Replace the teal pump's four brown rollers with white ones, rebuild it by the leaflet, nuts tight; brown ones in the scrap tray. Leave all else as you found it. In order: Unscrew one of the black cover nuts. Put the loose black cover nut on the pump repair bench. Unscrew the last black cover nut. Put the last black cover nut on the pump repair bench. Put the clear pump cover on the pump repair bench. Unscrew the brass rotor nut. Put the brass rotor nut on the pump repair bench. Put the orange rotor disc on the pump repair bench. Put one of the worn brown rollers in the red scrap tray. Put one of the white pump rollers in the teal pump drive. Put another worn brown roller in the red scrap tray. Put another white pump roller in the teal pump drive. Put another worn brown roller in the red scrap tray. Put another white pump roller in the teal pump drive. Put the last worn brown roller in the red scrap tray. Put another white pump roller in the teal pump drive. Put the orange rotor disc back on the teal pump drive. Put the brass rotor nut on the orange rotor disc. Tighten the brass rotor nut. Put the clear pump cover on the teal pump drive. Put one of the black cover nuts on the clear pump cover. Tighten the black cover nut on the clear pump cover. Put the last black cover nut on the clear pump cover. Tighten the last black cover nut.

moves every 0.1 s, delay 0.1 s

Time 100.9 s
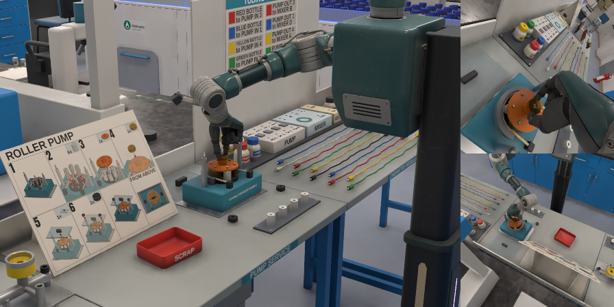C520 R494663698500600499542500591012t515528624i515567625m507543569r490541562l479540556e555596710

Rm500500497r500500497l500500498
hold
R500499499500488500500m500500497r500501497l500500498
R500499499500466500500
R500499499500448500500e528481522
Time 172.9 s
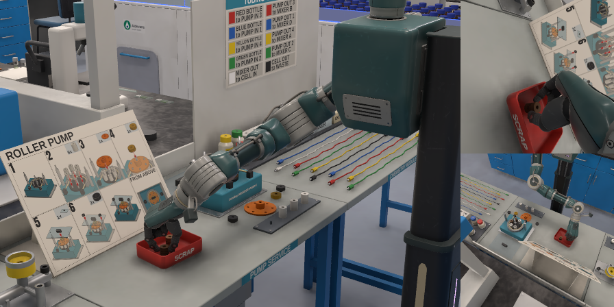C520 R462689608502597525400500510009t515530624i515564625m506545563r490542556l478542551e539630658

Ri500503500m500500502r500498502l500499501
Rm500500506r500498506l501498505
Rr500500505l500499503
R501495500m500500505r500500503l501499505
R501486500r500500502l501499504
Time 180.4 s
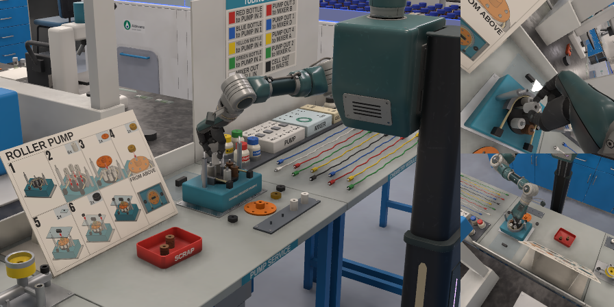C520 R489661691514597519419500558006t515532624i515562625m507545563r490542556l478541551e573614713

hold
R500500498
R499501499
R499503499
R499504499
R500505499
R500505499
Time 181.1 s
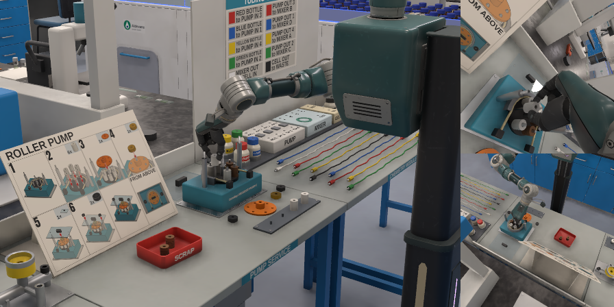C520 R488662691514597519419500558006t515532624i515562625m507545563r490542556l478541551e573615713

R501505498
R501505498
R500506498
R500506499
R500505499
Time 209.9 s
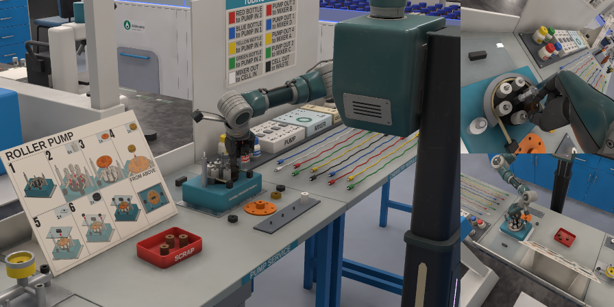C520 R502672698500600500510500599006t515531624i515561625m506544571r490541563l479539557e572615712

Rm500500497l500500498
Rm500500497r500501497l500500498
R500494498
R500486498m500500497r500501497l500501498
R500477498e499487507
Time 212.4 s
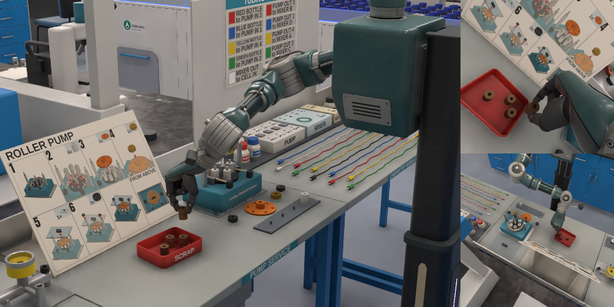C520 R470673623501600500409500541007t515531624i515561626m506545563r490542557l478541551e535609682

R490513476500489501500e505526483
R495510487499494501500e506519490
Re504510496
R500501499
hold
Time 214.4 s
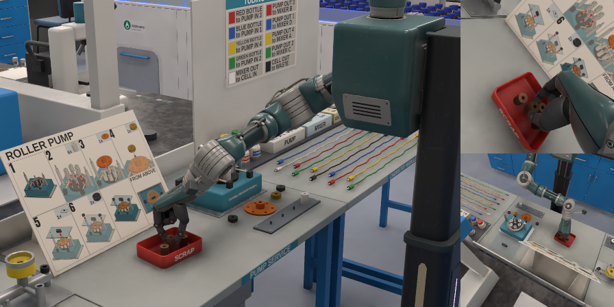C520 R466686615500600500404500527007t515531624i515561626m506545563r490542557l478541551e541625674

R501506499e504507496
hold
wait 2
Rt501506498i501493498
Rt500501500i500500501
Rt500499500i500501500
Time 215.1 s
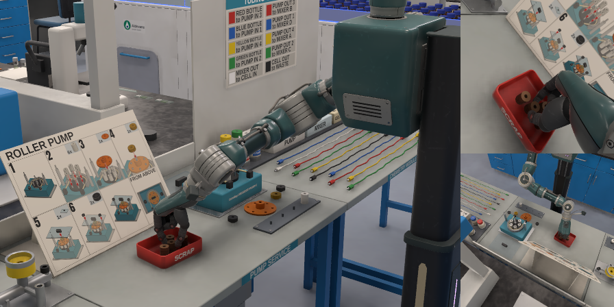C520 R465688615500600500404500527007t515531624i515561626m506545563r490542557l478541551e543628673

Rt500499500i500502500
Rt500498500i500502499
Rt500497500i500503500
Rt500496500i499503500
Rt500498500i499504500m500499504r500499502l500499502
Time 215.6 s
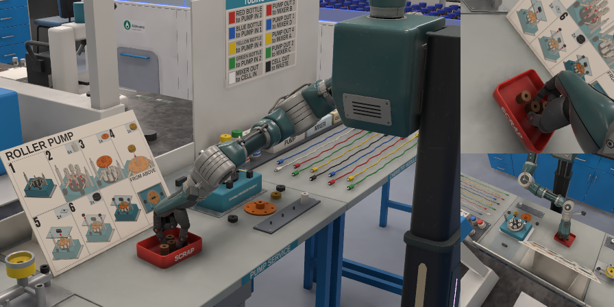C520 R466689615500600500404500527013t515527624i515565626m506545563r490542557l478541551e543628673

Rr500498506l501498505
Rm500499508
R500495499m500500505
R500487499m500501504r500500502l500500502
R502483501m500500502r500500502l500500502
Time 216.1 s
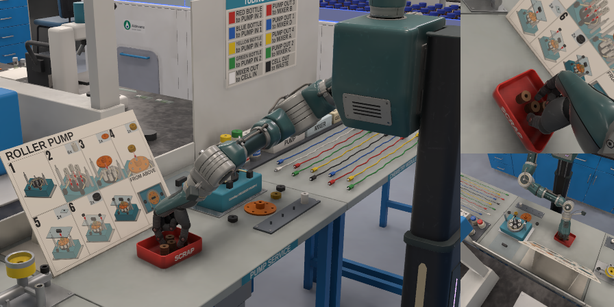C520 R466688615500600500404500527015t515526624i514569626m506543570r490540562l479539556e543628673

R506486503500501500500m500500502r500500502
R512490509500503500500m500500502r500500502l500500502
R521493516500506500500m500500502r500500502
R531495525500508500500m500500502e519503526
R541497532500510499500e526504532
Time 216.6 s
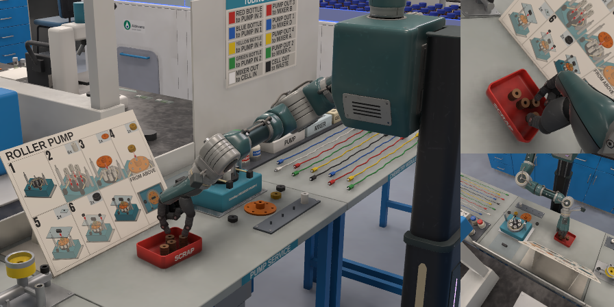C520 R470682619499600500405499531015t515526624i514569626m507544573r490540565l478539559e545627678

R546498537500511499500e532504535
R548498539500512500500e537505534
R549498539501512500500e539503533
R549499539501512499500e541501531
R549499539500512499500e543499529
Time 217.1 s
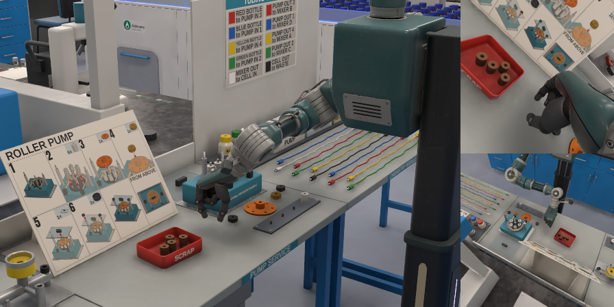C520 R491680637499600500412499548015t515526624i514569626m507543574r490540566l478539559e562630695

R548499539500512499500e545496528
R549499539500512500500e547493526
R548499539501512500500e549491524
R549500538500512499500e551488522
R548500538500513499500e552485520
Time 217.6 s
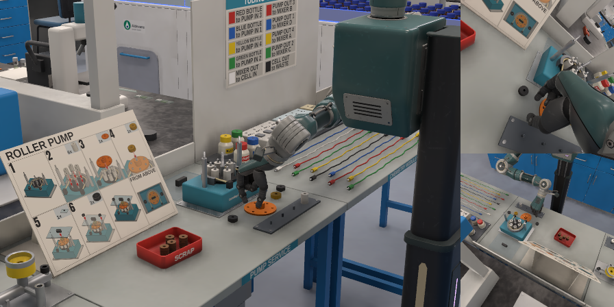C520 R516680658499600500424499565015t515526624i514569626m507543574r490540566l478539559e585627709

R548500539500513499500e554480518
R548500539501512500500e555476516
R546501536501511500500e552474513
R541502532501510500500
R532503526500508499500
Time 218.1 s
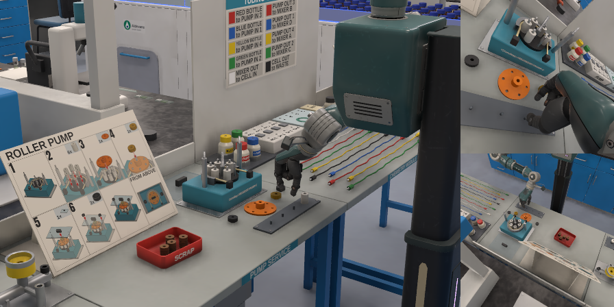C520 R541680680499600500441499580015t515526624i514569626m507543574r490540566l478539559e616615718

R523504518500506499500
R514503510500504500500
hold
R501500500
hold
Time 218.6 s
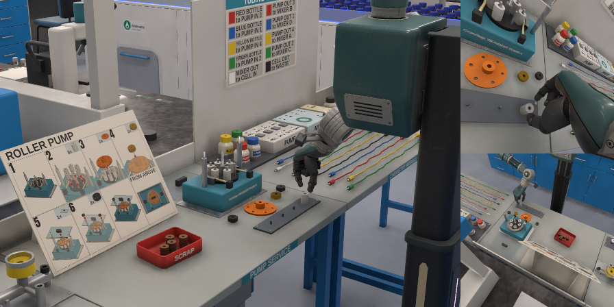C520 R550682687500600500447500585015t515526624i514569626m507543574r490540566l478539559e623611719

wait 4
R500499498
hold
hold
hold
R500506499
R501511500
R501514500
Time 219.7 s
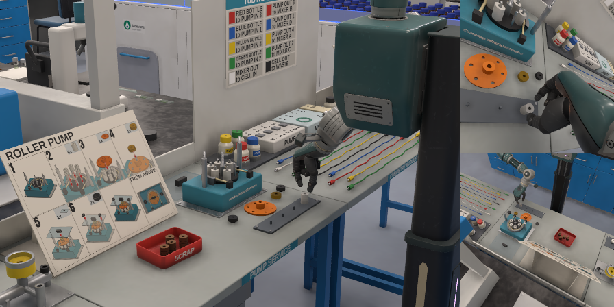C520 R550682687500600500447500585015t515526624i514569626m507543574r490540566l478539559e623611718

R500513499
R500509498
hold
hold
Rt500502500i501495499
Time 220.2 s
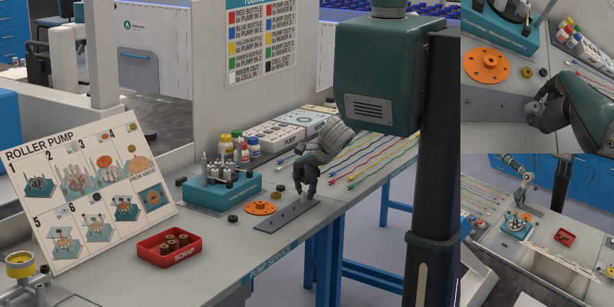C520 R550688687500600500447500585015t515526624i514569626m507543574r490540566l478539559e623613718

R500499499t500504500i501493499
Ri501494500
Rt500504500i500496500
Rt500503500i500501500
Rt500499500i500499500
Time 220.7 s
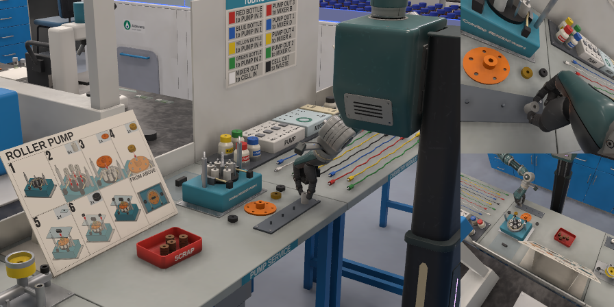C520 R550688687500600500447500585009t515530624i515563626m507543574r490540566l478539559e623613718

Rt501504499i501494499
Rt501508498i502488497m500500497r500500497l501501498
Rt501513496i502486495
Rm500500497r500500497l501500497
Rt501513496i502487496m500500497r500500497l500500498
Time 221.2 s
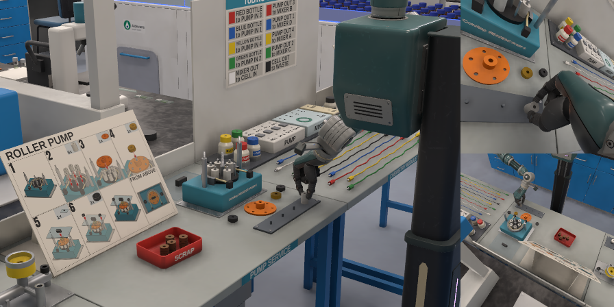C520 R550688687500600500447500585007t515531624i516561625m507544572r490540563l479540557e623613718

Rm500500497l500500498
Ri502487496m500500497r500500497l500500498
Rm500500497r500500497l500501498
R500495498
R500487498m500500497r500501497l500501498
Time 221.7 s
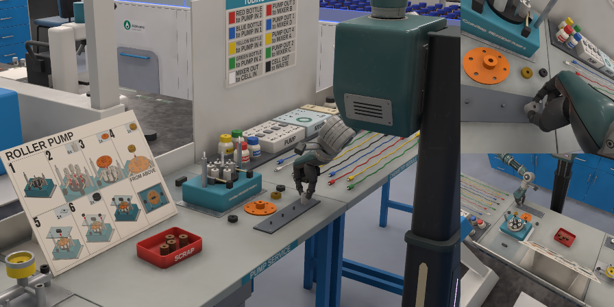C520 R550688687500600500447500585006t515531624i516561625m507544567r491540559l479540554e623613718

R499482499
R497482500500501500500m500500497l500501498e498492503
R490483501500504499500m500501498r499501499e489497504
R480483503500508499500e480503503
R468481506501512500500e469510501
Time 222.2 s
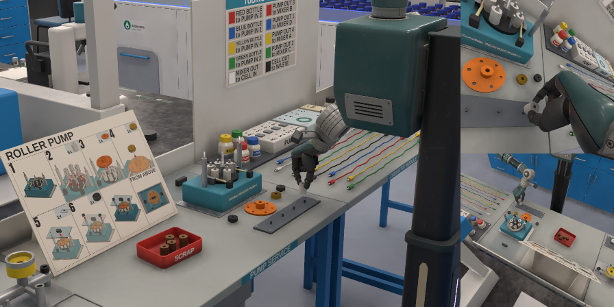C520 R547680687500600500450500587007t515531624i516561625m507544563r490541557l478542552e622611719

R459479509501516500500r500502499l500500499e458512500
R452477510501519500500e450513498
R448476510500521500500e445512494
R447476510501521500500e444510491
R448477510501521500500e445506489
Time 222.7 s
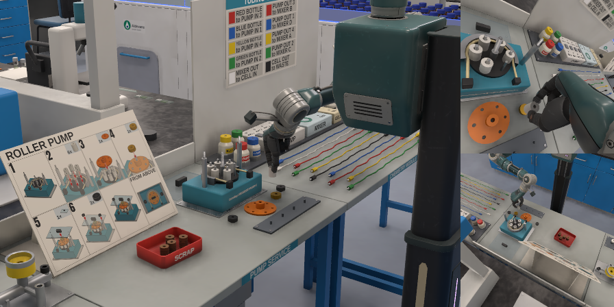C520 R525669692500600500478500598007t515531624i516561625m507545563r490543556l478542551e600617718

R452479510501519500500e448498490
R458483509501517500500e453486495
R467488507501513501500e462481498
R477494504501509501500e475486498
R488499501500505500500
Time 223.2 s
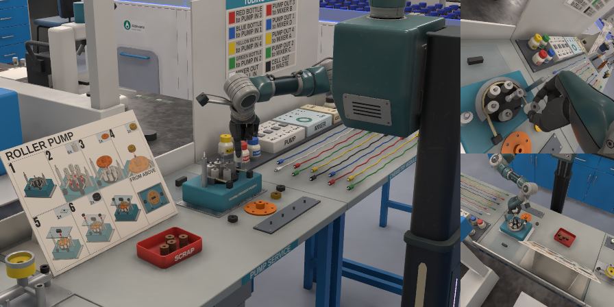C520 R504660697500600500507500600007t515531624i516561625m507545563r490543556l478542551e575614714

R495500500500502500500
hold
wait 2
R501500499
R501501500e500496502
R501503500e499493503
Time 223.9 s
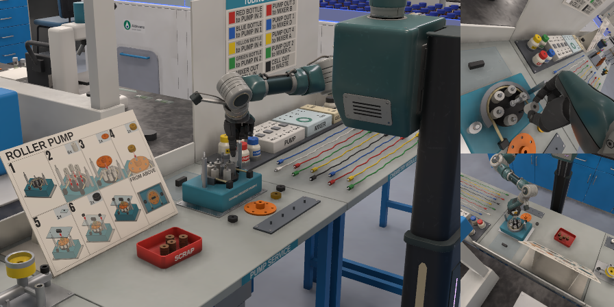C520 R502661698500600500510500599007t515531624i516561625m507545563r490543556l478542551e571613713

R500504500e498492503
R500505499e498494502
R500505498e499495502
R501505498e499495502
R501506498e499495502
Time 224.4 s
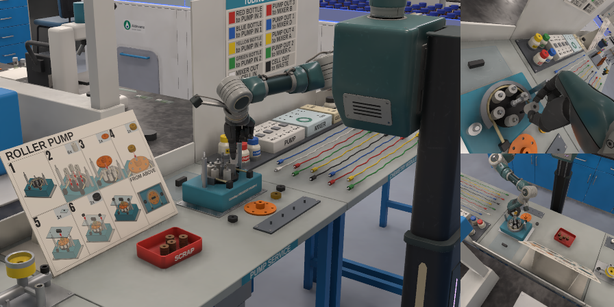C520 R502663698500600500510500599007t515531624i516561625m507545563r490543556l478542551e570609714

R501505499e499496501
R500505499e499499500
R500505499
R500506498
R501505498
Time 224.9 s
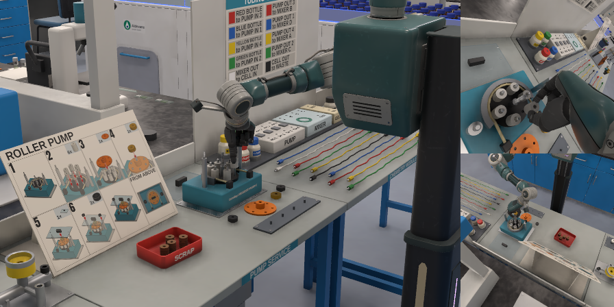C520 R502666698500600500510500599007t515531624i516561625m507545563r490543556l478542551e570609714

R501505499
R500505499
R500506499
R500505498
R501505499
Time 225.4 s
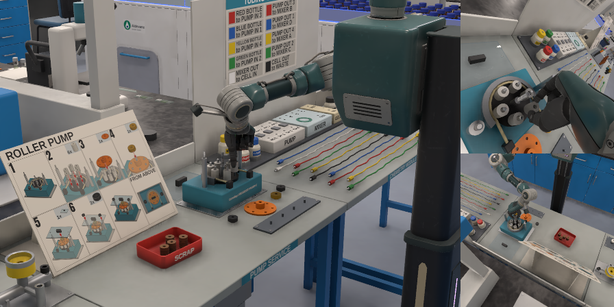C520 R502669698500600500510500599007t515531624i516561625m507545563r490543556l478542551e570610714

R501505499
R501506499
R500505499
R500505499
R500504499
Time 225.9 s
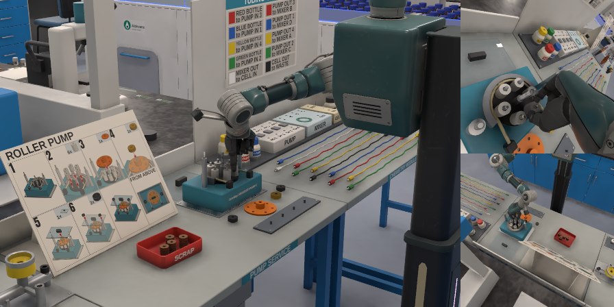C520 R502672698500600500510500599007t515531624i516561625m507545563r490543556l478542551e571611713

hold
R500500499
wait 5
Rt502511497i502488496
R501500498t501505499i501495499
Rt500499500i500501500
hold
Rt500498500i500501500
Rt500498500i500502500
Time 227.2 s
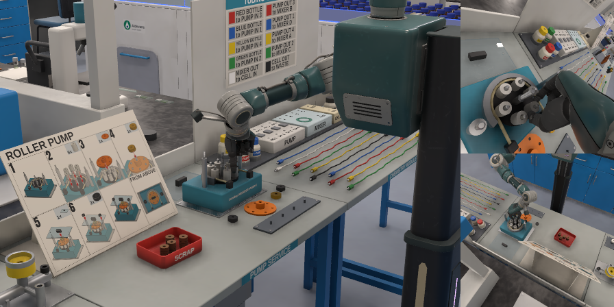C520 R502672698500600500510500599010t515529624i516563625m507545563r490543556l478542551e571612713

Rt500496500i500504500
R500499499
Rt500498500i500503500m500499503r500499502l500499501
Rm500499504
hold
R502499499i499501500m500500501r500500502l501500501
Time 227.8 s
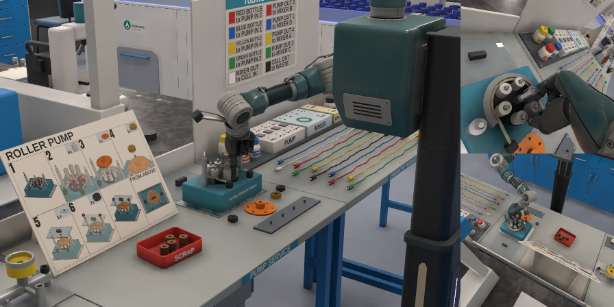C520 R502672698500600500510500599015t515526624i516567625m507544566r490542557l478541551e571612713

R504498498l501500501
R504493498m500500501l501500502
R502486498m500499503r500498503l500499504
R501484497500498500500m500498504r500498504
R503487495500495500500t500498500i500501500m500499504r500500503l500500503
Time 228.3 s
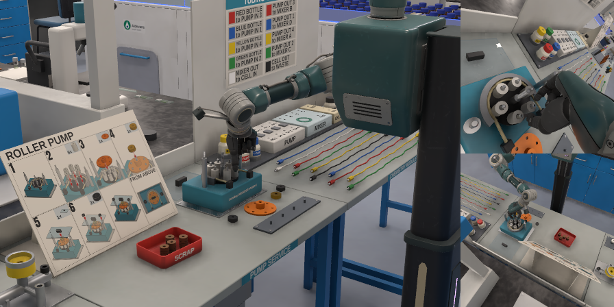C520 R503669698500600500510500600015t515526624i515568625m507543569r490541560l478540555e572610714

R506493492500489500500t500496500i500504500r500501503l500500503
R510496488500482500500m499500502r500500502l500500502
R514500483500475500500m499501502r500500502
R517502479500468500500l501500501e524489513
R520506476499464500500r500499501e528488513
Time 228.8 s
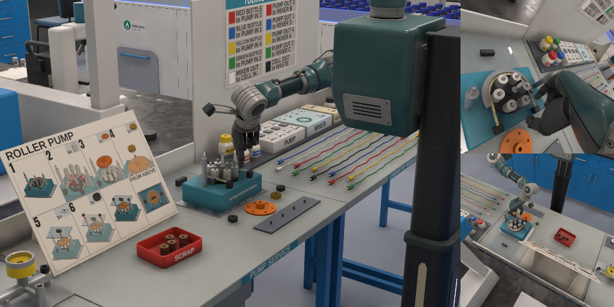C520 R507666694500600500487500599020t515522624i515572625m506542572r490541564l478540558e577608717

R521508475499462499500m500501501r500499501e531489512
R520513476499465499500l500499501e530494509
R518517479500468500500r500500501e527495507
R514525483500474500500m500500501
R510530487499481500500
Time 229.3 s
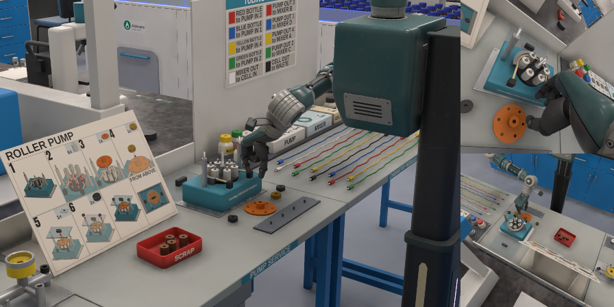C520 R517673682500600501429499570021t515522624i515573625m506543574r490540566l479539560e592604723

R506531492499489500500
R503525496500495501500
R501515498
R501506498500500500500
hold
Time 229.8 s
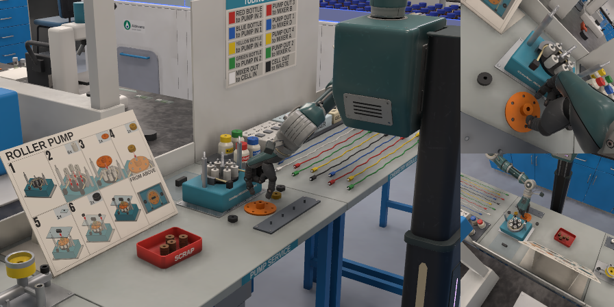C520 R519684679500600501419500559021t515522624i515573625m506543574r490540566l478539560e594608721

R500499499
hold
R500501499
R500507499
R500512498e498504498
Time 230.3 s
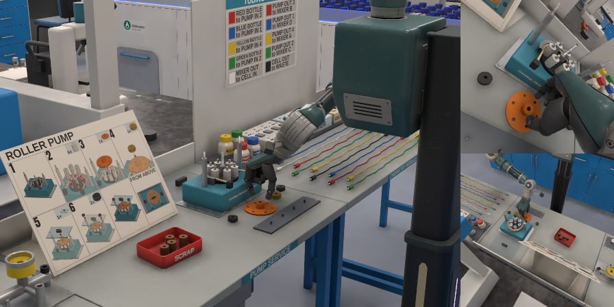C520 R519685679500600500419500559021t515522624i515573625m506543574r490540566l478539560e594609721

R500515499e498504498
R500513499e499504498
R501508499e500503499
hold
hold
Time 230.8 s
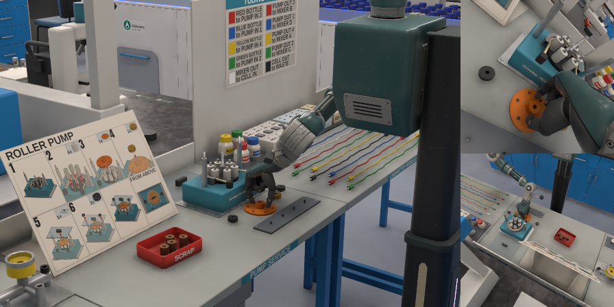C520 R519691679500600500419500559021t515522624i515573625m506543574r490540566l478539560e593611720

Rt500503501i500496500
Rt500508501i500490500
Rt500503500i500495500
Rt500506499i500493499m500500499r500500499l500500499
Rt500503500i500496500m500501500r499500500l501500500
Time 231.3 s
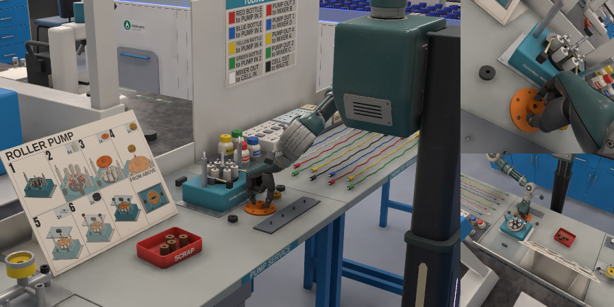C520 R519691679500600500419500559013t515527625i515566626m506543574r490540566l478539560e593611720

Rt500504500i500495500
Rt500503499i500496499
Rt501508497i502491497m500500498r500500498l500501498
Rt501514496i502486495m500500497r501500497l501500497
Ri502488496m500500497
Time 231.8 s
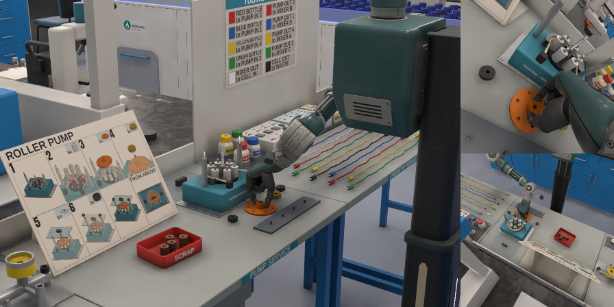C520 R519691679500600500419500559011t515528624i516563625m506544572r490540564l479539558e593611720

Rt501515496i501487496m500500497r500500497l501500497
Ri502487496m500500497r500500497
Rm500500497l500500498
Rm500500497r500500497l500500498
hold
Rm500500497r500501497l500501498
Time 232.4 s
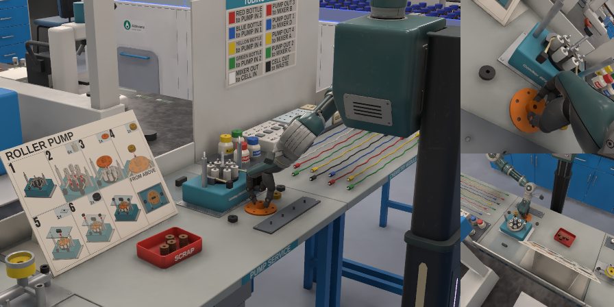C520 R519691679500600500419500559010t515529624i515563625m506544568r490540560l479539554e593611720

R500492499
R499482499t502514496m500500497l500501498
R499467499m500500497r499501498
R500455499e504478509
R499448499e503474510
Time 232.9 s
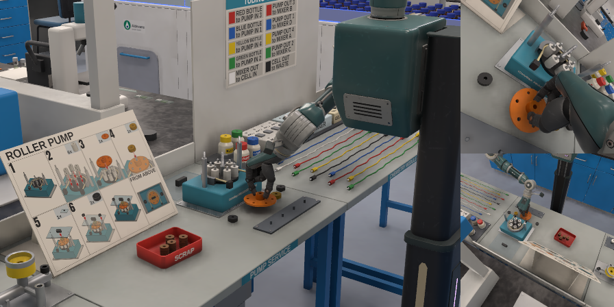C520 R519682679500600500419500559010t515529624i515563625m506544563r490541557l479541551e594608722

R497448500m500501500r500502499l500501499e502474509
R489454507e500476507
R479461514e497476507
R467471524500500500500e492480504
R459478530e488483502
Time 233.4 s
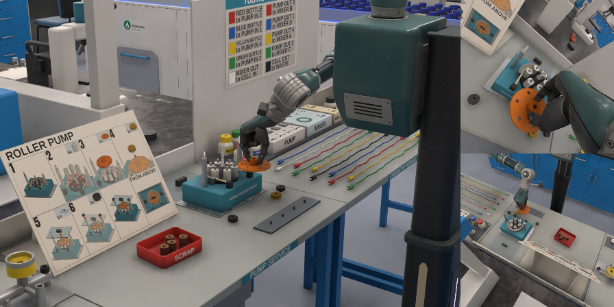C520 R511658685500600500419500559010t515529624i515563625m507545563r490543556l478542550e592594726

R457484532e487487501
R460489529e484490499
R471496521
R481501513
R491503506
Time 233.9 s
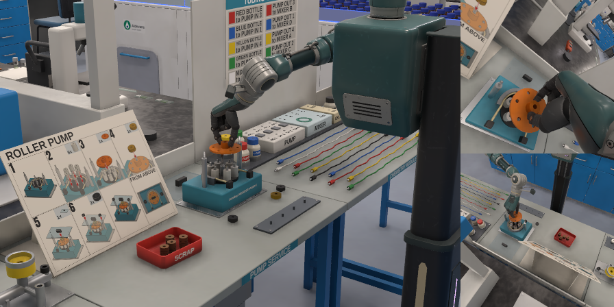C520 R495654697500600500419500559010t515529624i515563625m507545563r490543556l478542550e586590725

hold
hold
hold
hold
R501501499500503500500
R501502499500505500500
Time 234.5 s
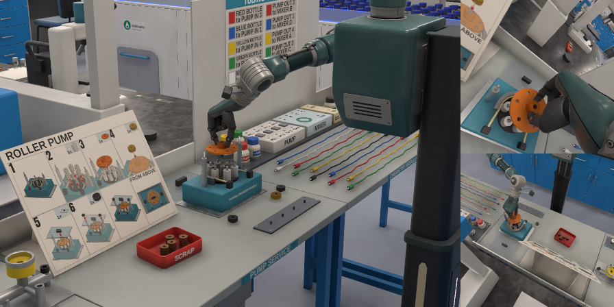C520 R493655698500600500419500559010t515529624i515563625m507545563r490543556l478542550e585591725

R500503498
R500504499
R500505499
R501506499
R501505498
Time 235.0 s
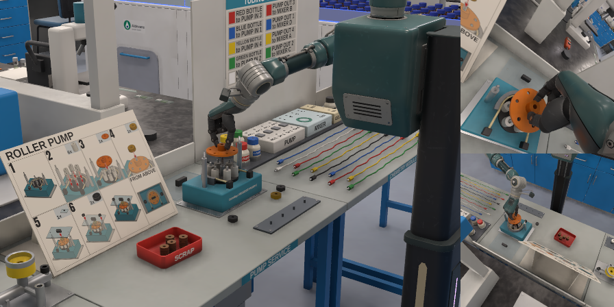C520 R493656699500600500422500562010t515529624i515563625m507545563r490543556l478542550e584592725

R500505498
R500505498
R500505499
R500505499
R500504498
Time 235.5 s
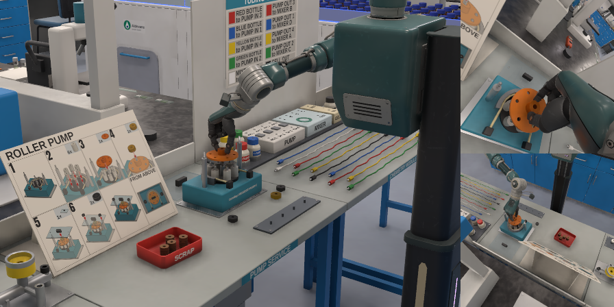C520 R493660699500600500422500563010t515529624i515563625m507545563r490543556l478542550e584594724

R500505498
R500505498
R501505499
R501505498
R500505499
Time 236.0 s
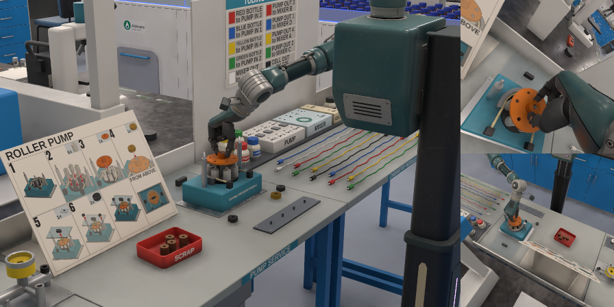C520 R493662698500600500422500562010t515529624i515563625m507545563r490543556l478542550e584595724

R500505498
R500505499
R501505499
R500505499
R500505498
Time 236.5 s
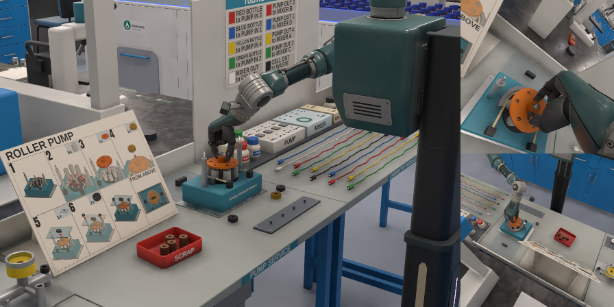C520 R493665699500600500422500562010t515529624i515563625m507545563r490543556l478542550e584597724

R500505498
R501504499
R501502499
hold
R500499499
